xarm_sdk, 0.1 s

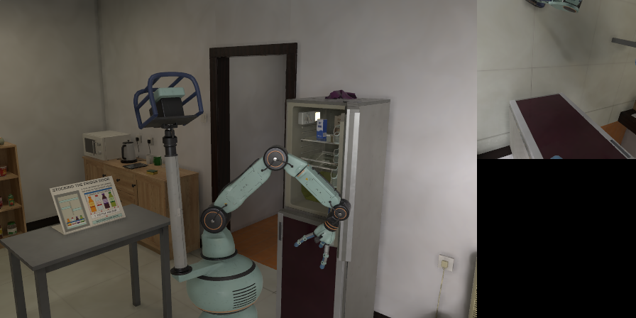R -277 -350 979, 44 16 -88, 89 -21 40, 142, tips 0 -82 147, 71 41 147, -71 41 147. Base. Camera -1460 849 1761, 81 -55 -21, -56 -83 0
arm.set_servo_cartesian([-276.7, -350.3, 978.6, 155.4, -13.8, 83.0])
arm.set_gripper_position(850)
arm.move_thumb(0.0, -82.3, 146.7)
arm.move_index(70.8, 41.0, 146.8)
arm.move_middle(-71.4, 41.3, 146.5)
base.move(0.0, 0.0, 0.0)

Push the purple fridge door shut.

arm.set_servo_cartesian([-295.1, -368.6, 989.2, 149.0, -13.3, 74.0])
arm.move_thumb(0.0, -82.4, 146.1)
arm.move_index(70.2, 40.2, 147.3)
arm.move_middle(-71.5, 41.2, 146.6)
base.move(0.2, 0.0, 0.0)
